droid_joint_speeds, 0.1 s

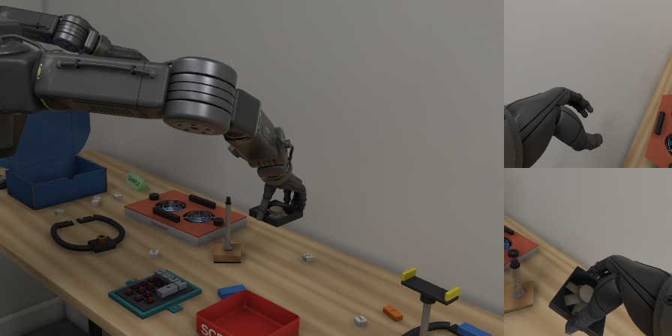R joints 93 57 -121 93 75 -22 43, 577 -256 148, -1 25 -97, 99 17 3, 77, tips 12 -9 104, 18 81 106, 3 80 105, -10 79 102, -23 79 90. L joints 110 72 -110 131 39 -49 61, 521 218 336, 40 0 -91, -87 32 -38, 37, tips 12 -15 104, 20 -64 105, 5 -64 106, -8 -34 56, -18 -33 50. Torso joints 797. Base. Camera -202 -1167 629, 59 75 -31, 79 -61 3

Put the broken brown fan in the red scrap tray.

[-0.01, -0.05, -0.08, -0.07, 0.01, 0.09, 0.01, 0.24, 0.000, 0.000, 0.000, 0.000, 0.000, 0.000, 0.000, 0.000, 0.000, 0.000, 0.000, 0.000, 0.000, 0.000, 0.000, -0.01, 0.02, -0.10, 0.03, -0.13, 0.03, 0.09, 0.53, 0.000, 0.000, 0.000, 0.000, 0.000, 0.000, 0.000, 0.000, 0.000, 0.000, 0.000, 0.000, 0.000, 0.000, 0.000, 0.083, 0.000, 0.000, 0.00]
